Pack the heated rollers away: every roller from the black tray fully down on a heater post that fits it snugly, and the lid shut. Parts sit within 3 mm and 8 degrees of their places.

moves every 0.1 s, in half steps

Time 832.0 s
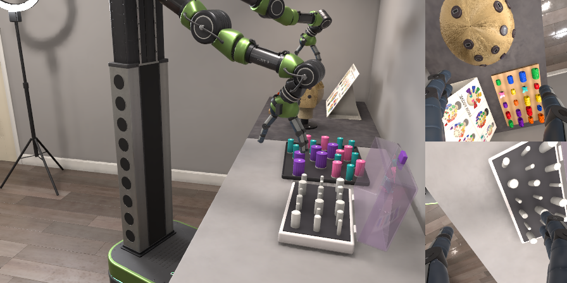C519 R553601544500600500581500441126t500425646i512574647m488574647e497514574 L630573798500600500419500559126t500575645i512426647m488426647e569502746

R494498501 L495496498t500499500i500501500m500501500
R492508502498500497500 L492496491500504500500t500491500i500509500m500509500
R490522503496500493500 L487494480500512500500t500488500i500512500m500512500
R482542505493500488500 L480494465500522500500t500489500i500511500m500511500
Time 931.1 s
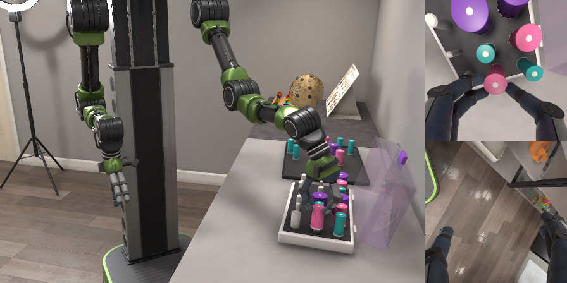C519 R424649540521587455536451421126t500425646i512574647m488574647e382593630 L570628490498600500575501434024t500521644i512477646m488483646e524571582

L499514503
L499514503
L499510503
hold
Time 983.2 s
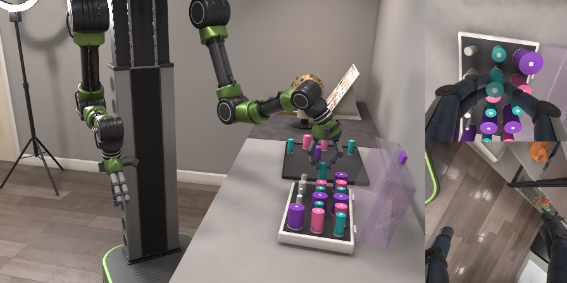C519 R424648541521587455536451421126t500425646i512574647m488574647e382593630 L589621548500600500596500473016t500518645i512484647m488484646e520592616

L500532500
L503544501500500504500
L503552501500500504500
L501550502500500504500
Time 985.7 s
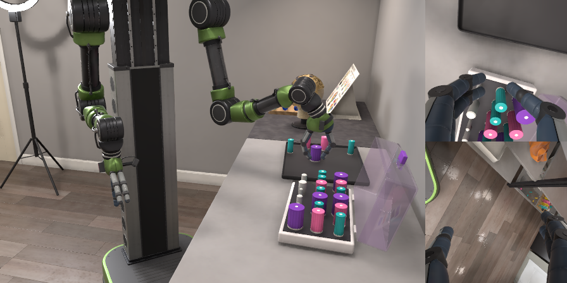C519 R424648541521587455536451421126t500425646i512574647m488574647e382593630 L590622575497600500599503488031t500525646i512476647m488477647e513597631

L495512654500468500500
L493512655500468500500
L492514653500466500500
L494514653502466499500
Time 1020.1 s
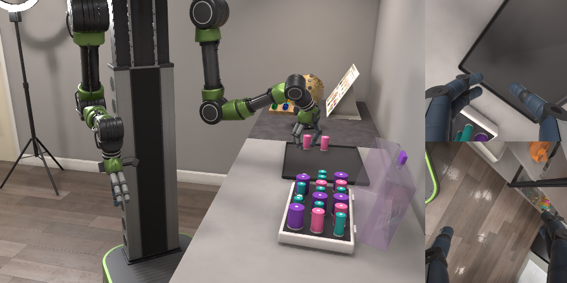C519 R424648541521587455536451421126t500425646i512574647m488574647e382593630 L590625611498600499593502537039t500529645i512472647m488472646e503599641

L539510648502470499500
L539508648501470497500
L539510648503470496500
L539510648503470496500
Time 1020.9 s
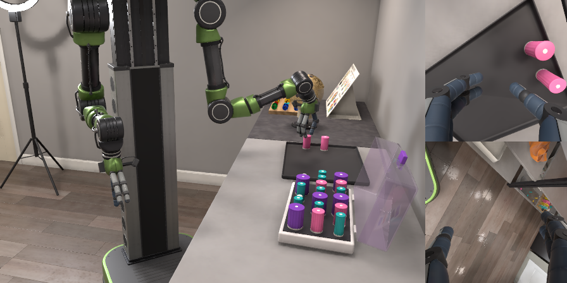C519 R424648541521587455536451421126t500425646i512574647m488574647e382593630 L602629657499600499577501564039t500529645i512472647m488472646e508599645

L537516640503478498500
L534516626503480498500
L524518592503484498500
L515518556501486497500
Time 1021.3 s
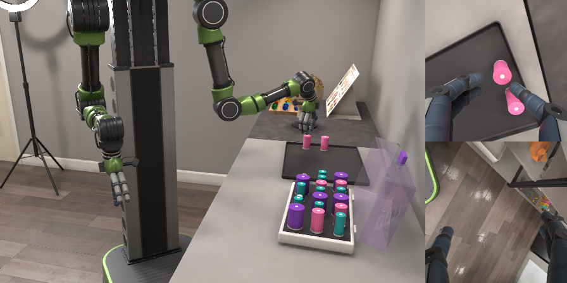C519 R424648541521587455536450421126t500425646i512574647m488574647e382593630 L608632678499600500569501573039t500529645i512472647m488472646e515598648

L506512527
hold
hold
hold
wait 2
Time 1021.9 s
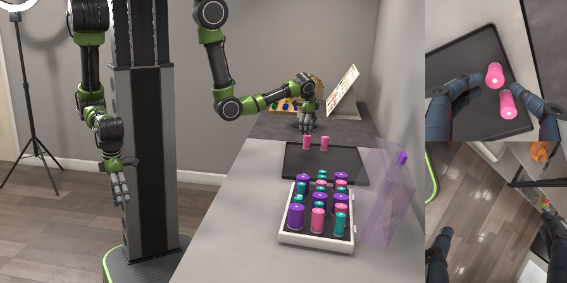C519 R424648541521587455536451421126t500425646i512574647m488574647e382593630 L609634681500600500566500575039t500529645i512472647m488472646e516598649

hold
L499500498
hold
hold
L497498499
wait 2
L497512499
L497524499
L497536499
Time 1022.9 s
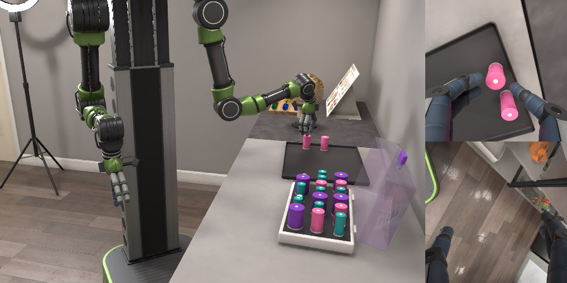C519 R424648541521587455536451421126t500425646i512574647m488574647e382593630 L609635681500600500566500575039t500529645i512472647m488472646e515598648

L498538501
L498528501
hold
hold
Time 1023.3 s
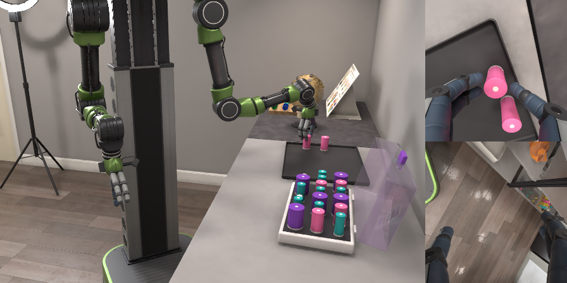C519 R424648541521587455536451421126t500425646i512574647m488574647e382593630 L609640681500600500566500575039t500529645i512472647m488472646e514598648

hold
hold
Lt500495500i500505500m500504500
L500500500
L500502500i500505500m500504500
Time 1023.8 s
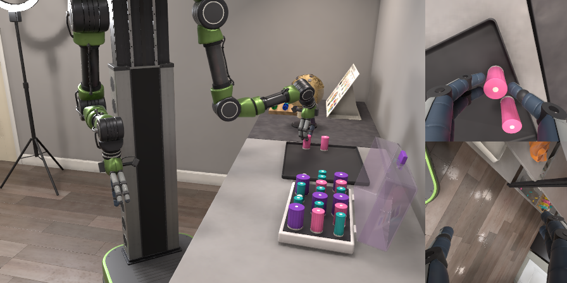C519 R424648541521587455536451421126t500425646i512574647m488574647e382593630 L609641681500600500566500575032t500525645i512476647m488475646e514598648

Lt500495500i500505500m500504500
Lt500495500i500505500m500504500
L497496499t500501500i500500499m500504500
L497486499t500499500i500501500m500500501
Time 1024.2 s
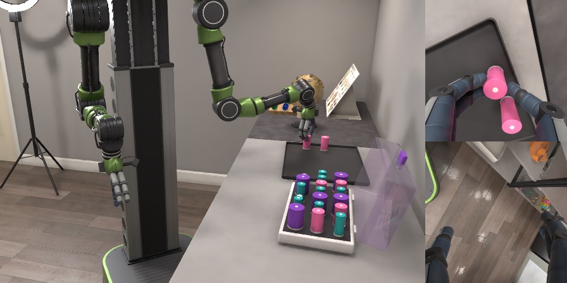C519 R424648541521587455536450421126t500425646i512574647m488574647e382593630 L609641681500600500566500575028t500523646i512478647m488478647e514598648

L495474491500502500500t500494498i500505499m500503499
L486466455500504500500t500488496i500508498m500506498
L475464411500510500500t500490497
L465468375500514500500i500508498
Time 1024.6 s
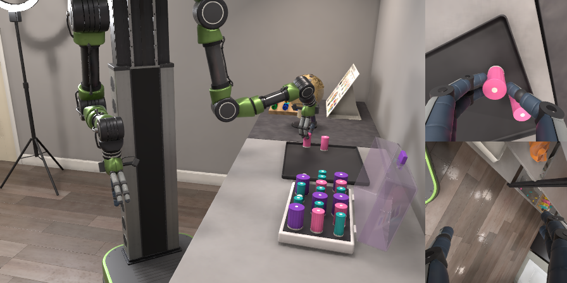C519 R424648541521587455536450421126t500425646i512574647m488574647e382593630 L607636673500600500568500573026t500522645i512478647m488478647e513598647

L460470359500518500500i500509498m500507498
L460470355500520500500t500490497i500510497m500508497
L464470353500524500500t500488496i500511497m500509497
L465470352500524500500m500509497
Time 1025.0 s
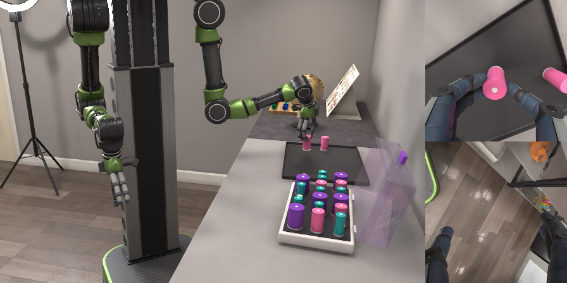C519 R424648541521587455536451421126t500425646i512574647m488574647e382593630 L601631650501600501576499565026t500522645i512479647m488479646e505599644

L467470351498526501500
L465470352498528501500
L465470352498528501500
L464472353498528501500
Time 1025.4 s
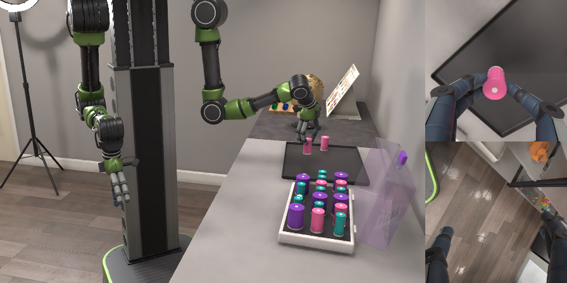C519 R424648541521587455536451421126t500425646i512574647m488574647e382593630 L596627629501600501584499555026t500521645i512479647m488479646e503599643

L463472351498528501500
L461474352498528501500
L458474352498528501500
L456476352498528501500
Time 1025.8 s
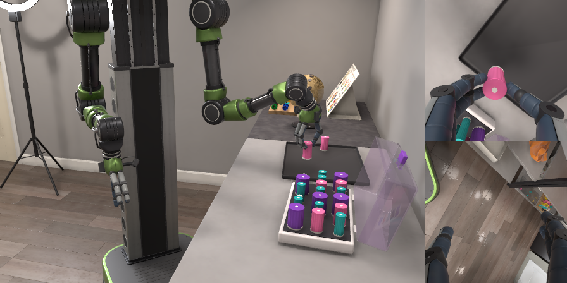C519 R424648541521587455536451421126t500425646i512574647m488574647e382593630 L590623603501600501592499540026t500521645i512479647m488479646e505599639

L456476352498528501500
L457476354498528501500
L459474353498526501500
L459476353498522501500
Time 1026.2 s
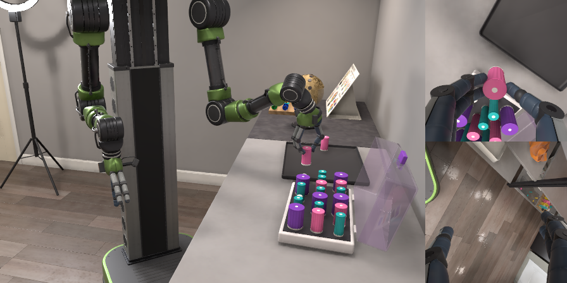C519 R424648541521587455536451421126t500425646i512574647m488574647e382593630 L583619580501600501597499526026t500521645i512479647m488479646e510598632

L462478358498520501500
L468490390498516501500
L479500425498514501500t500489497i500510497
L487506464t500488496i500511496m500509497
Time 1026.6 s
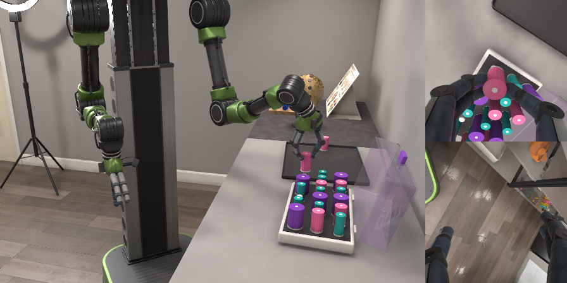C519 R424649540521587455536451421126t500425646i512574647m488574647e382593630 L579618563501600501598499518026t500522645i512479647m488479646e513596623

Lt500490497i500510497m500508498
L498500497498502501500t500492498i500508497m500506498
Li500508498
hold
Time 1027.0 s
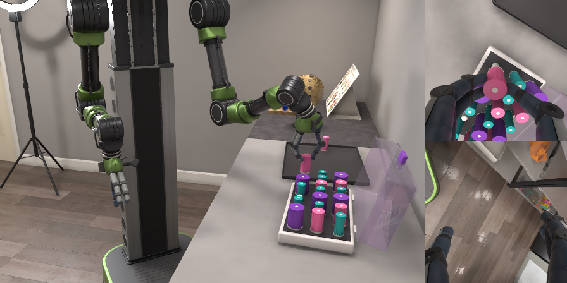C519 R424648541521587455536451421126t500425646i512574647m488574647e382593630 L578618561500600500599500515026t500522645i512479647m488479646e513596622

hold
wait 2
L498498505
hold
hold
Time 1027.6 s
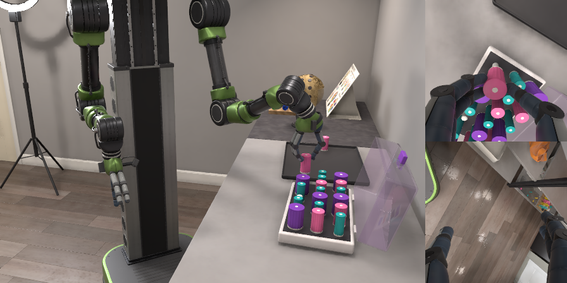C519 R424648541521587455536451421126t500425646i512574647m488574647e382593630 L578618561500600500599500515026t500522645i512479647m488479646e513596622

hold
hold
L498504501
L497510502
L497516502
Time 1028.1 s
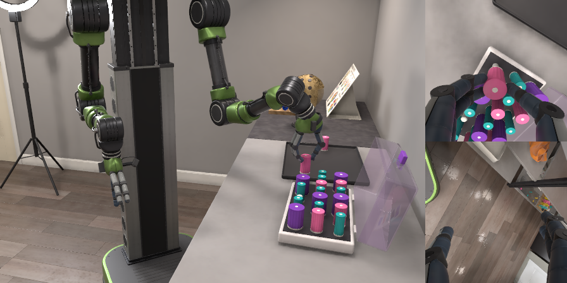C519 R424648541521587455536451421126t500425646i512574647m488574647e382593630 L578619561500600500599500515026t500522645i512479647m488479646e513596623

L497518502
L498524501
L500532500501500502500
L501544502499500503500
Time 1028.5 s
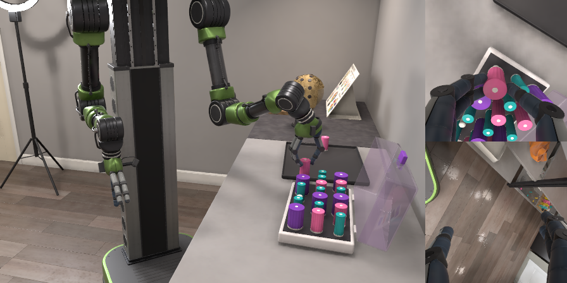C519 R424648541521587455536451421126t500425646i512574647m488574647e382593630 L578624561500600500599500515026t500522645i512479647m488479646e512596624

L501552502
L501550502499500503500
L499540503
L499524503
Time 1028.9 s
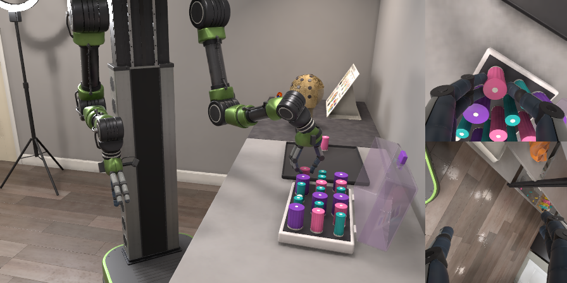C519 R424648541521587455536451421126t500425646i512574647m488574647e382593630 L578631561498600500599502515026t500522645i512479647m488479646e512597625

hold
L498504501
Li500509497m500507498
hold
Lt500490497m500508498
Lt500495499i500505499m500504499
L498500501t500501500i500500501m500499500
L498496501t500502500i500498500m500498500
L498494501t500503500i500497500m500497500
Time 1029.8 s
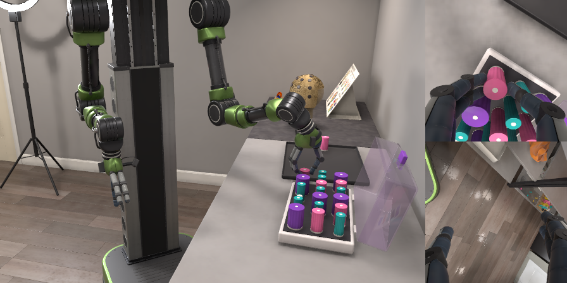C519 R424649541521587455536451421126t500425646i512574647m488574647e382593630 L578632561498600500599502516029t500524645i512478647m488478646e511597625

L500482500t500503500i500496500m500496500
L501466502t500504500i500495500m500495500
L504456516500496500500m500497500
L512454542498490501500
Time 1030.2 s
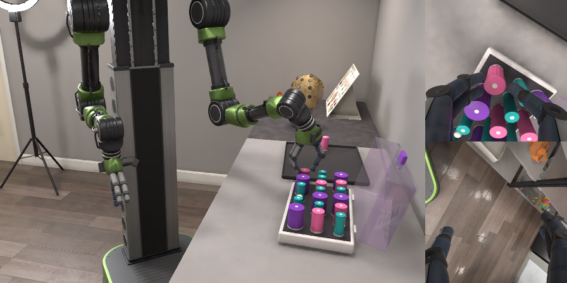C519 R424648541521587455536451421126t500425646i512574647m488574647e382593630 L578628562498600500599502516037t500528645i512473647m488473646e512596625

L522462572498484501500t500501500m500499500
L536472601498480501500
L547484621500476500500
L555492634502474499500
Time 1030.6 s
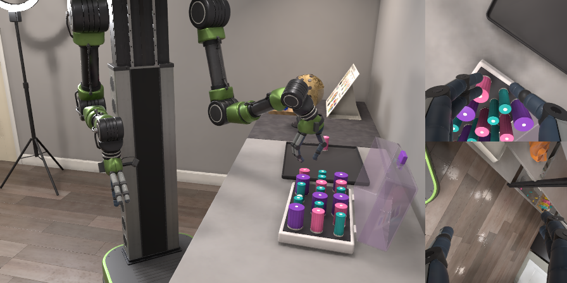C519 R424648541521587455536451421126t500425646i512574647m488574647e382593630 L583623575498600499597503525039t500529645i512472647m488472646e512597629

L558498637503474501500
L560502640503474501500
L560506640502474499500
L560508640502474499500
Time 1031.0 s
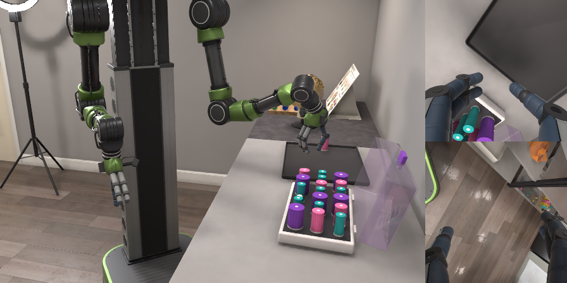C519 R424648541521587455536451421126t500425646i512574647m488574647e382593630 L593623597497600499592503539039t500529645i512472647m488472646e511598635

L562508639503474498500
L560508640503476498500
L560510640503476498500
L560510640503476498500
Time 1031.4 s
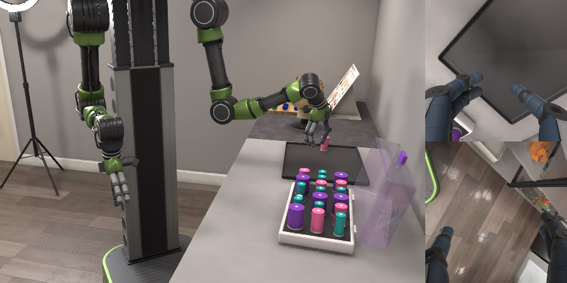C519 R424648541521587455536451421126t500425646i512574647m488574647e382593630 L603625619497600499586502551039t500529645i512472647m488472646e513598638

L560510640503474498500
L560510640502474499500
L558512641501474497500
L558512641501474497500
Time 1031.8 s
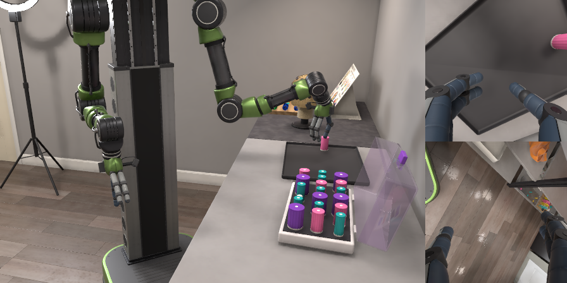C519 R424648541521587455536451421126t500425646i512574647m488574647e382593630 L613627641498600500578502563039t500529645i512472647m488472646e519597641

L556514641503474496500
L558514640503474496500
L554516633503474496500
L552518622501476497500
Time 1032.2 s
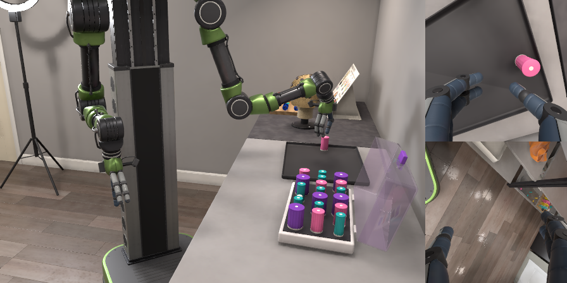C519 R424648541521587455536451421126t500425646i512574647m488574647e382593630 L622630663499600500568501573039t500529645i512472647m488472646e528595646

L540520597501478497500
L526520563501484497500
L511516533502488499500
hold
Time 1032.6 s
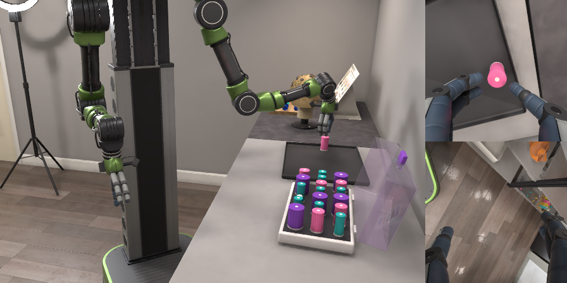C519 R424648541521587455536450421126t500425646i512574647m488574647e382593630 L628633676499600500560501580039t500529645i512472647m488472646e534592650

L500502504
hold
hold
hold
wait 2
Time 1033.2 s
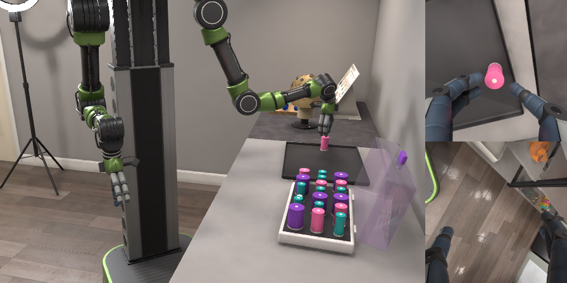C519 R424648541521587455536451421126t500425646i512574647m488574647e382593630 L628634676499600500559500581039t500529645i512472647m488472646e534592650

L496496497
hold
hold
hold
hold
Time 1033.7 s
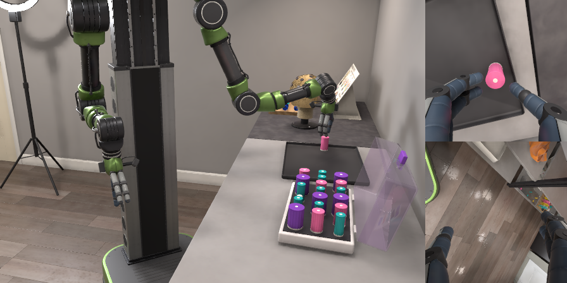C519 R424648541521587455536451421126t500425646i512574647m488574647e382593630 L628634676499600500559500581039t500529645i512472647m488472646e534592649

L497512499
L497524499
L497536499
L498536501
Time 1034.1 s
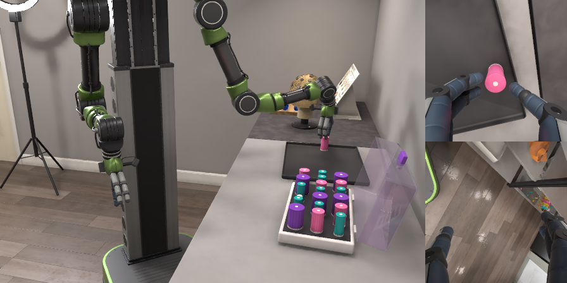C519 R424648541521587455536451421126t500425646i512574647m488574647e382593630 L628637676499600500559500581039t500529645i512472647m488472646e533592649

L498528501499500498500
hold
hold
hold
hold
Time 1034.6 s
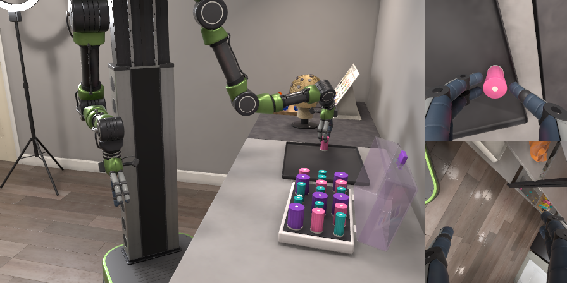C519 R424648541521587455536451421126t500425646i512574647m488574647e382593630 L628640676500600500559500581039t500529645i512472647m488472646e533593649

Lt500495500i500506499m500504500
L497500499
Lt500495500i500505500m500504500
L497502499t500495500i500504500m500504500
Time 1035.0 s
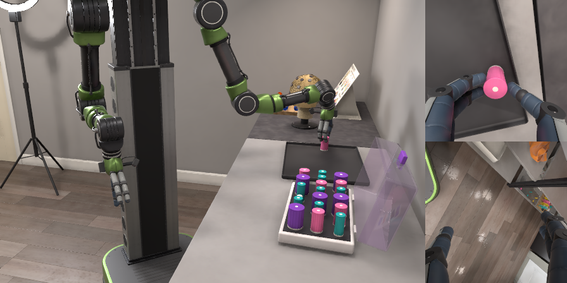C519 R424648541521587455536451421126t500425646i512574647m488574647e382593630 L628641676500600500559500581029t500523645i512477647m488477646e533593649

Lt500500501i500504500m500504500
L498496501t500501500i500499500m500504500
L498488501i500499500m500504501
L494476494500502500500t500498499i500501500m500499500
L483466461500504500500t500492498i500505499m500502499
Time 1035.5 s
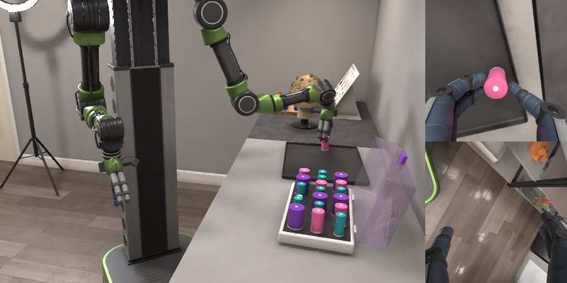C519 R424648541521587455536451421126t500425646i512574647m488574647e382593630 L628640676500600500559500581029t500525646i512477647m488479647e533593649

L468460422500508500500t500490497i500507498m500504498
L454458388500510500500t500493498
L448458371500514500500t500493498i500507498m500506498
L444462364500516500500t500492498i500508498m500507498
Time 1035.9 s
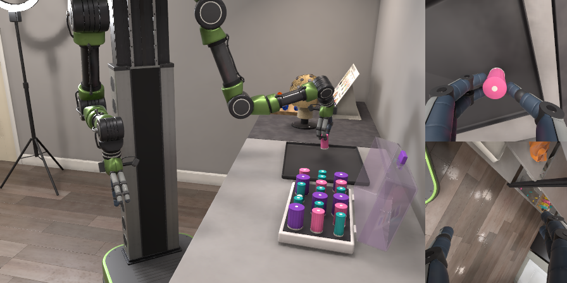C519 R424648541521587455536451421126t500425646i512574647m488574647e382593630 L623633661500600500563500578026t500522645i512478647m488479646e527595645

L443464362501518502500t500490497i500509497m500508497
L442466360499518503500t500489496i500510497m500509497
L443468362498520501500t500488496i500511497m500509497
L442468360498520501500
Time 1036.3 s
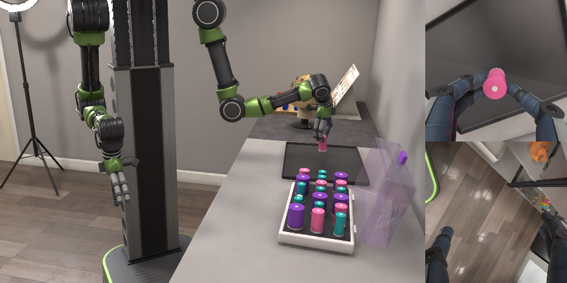C519 R424648541521587455536451421126t500425646i512574647m488574647e382593630 L614628639500600501570499571025t500522645i512478646m488480646e520597640

L442468360498522501500
L442468360498522501500
L443468362498522501500
L445468361498522501500
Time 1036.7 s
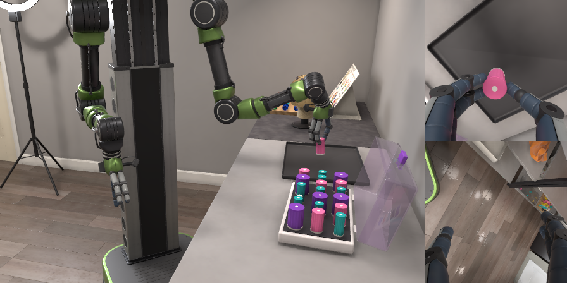C519 R424648541521587455536451421126t500425646i512574647m488574647e382593630 L606624620500600501577499563025t500522645i512478646m488480646e516597636

L445468361498522501500
L445468361498522501500
L442470360498522501500
L443468362498524501500
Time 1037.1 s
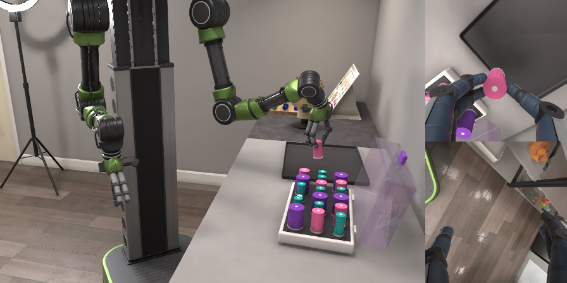C519 R424648541521587455536451421126t500425646i512574647m488574647e382593630 L596618595500600500585500552025t500522645i512478646m488480646e516597631

L442470360498524501500
L443472362498524501500
L442472360498522501500
L441476361498522501500
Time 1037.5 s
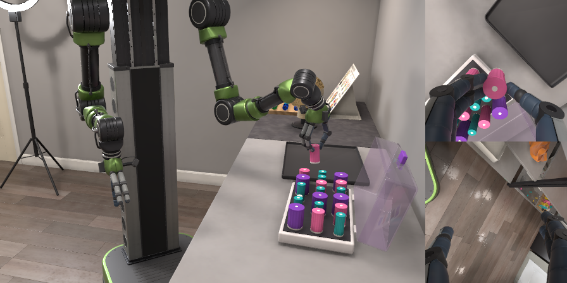C519 R424648541521587455536451421126t500425646i512574647m488574647e382593630 L587614572500600500591500541025t500522645i512478646m488480646e518595622

L441478361498522501500
L439484362498522501500
L439486362497520499500
L438492361497520499500
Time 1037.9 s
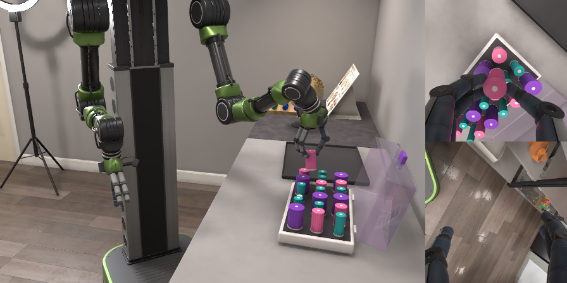C519 R424648541521587455536451421126t500425646i512574647m488574647e382593630 L579612553500600500595500531025t500522645i512478646m488480646e519591611

L439498362497518499500
L440510368498518501500
L444520380498516501500
L458532413500514500500
